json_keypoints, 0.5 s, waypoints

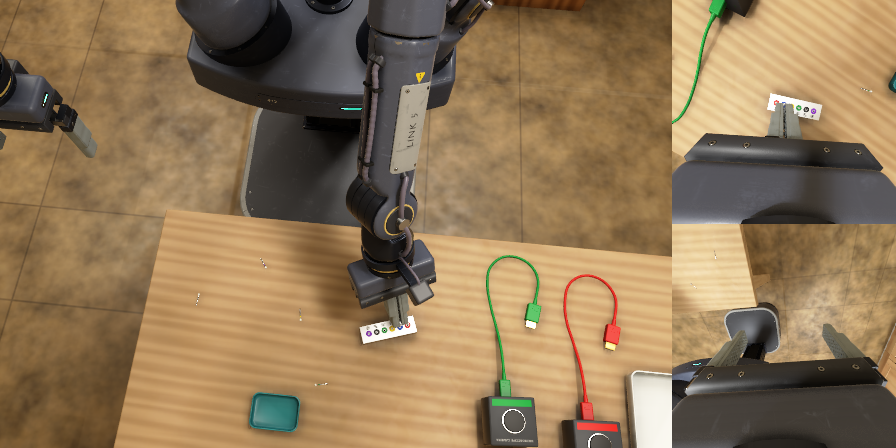R 398 -320 1034, 0 0 -100, 0 -100 0, 110. L 534 161 836, 42 21 -88, 44 -90 0, 2. Camera 709 87 1672, -35 -4 -94, -10 99 0
{"right": {"points": [398.7, -320.5, 1153.6, 398.5, -255.4, 1033.7, 398.5, -385.4, 1033.6]}, "left": {"points": [483.2, 136.1, 942.1, 538.6, 151.3, 836.2, 529.1, 170.9, 836.3]}}

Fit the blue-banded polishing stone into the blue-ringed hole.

{"right": {"points": [398.5, -320.7, 1153.5, 398.3, -255.7, 1033.5, 398.3, -385.7, 1033.5]}, "left": {"points": [482.9, 136.5, 940.4, 537.8, 152.3, 834.4, 528.9, 170.6, 834.5]}}
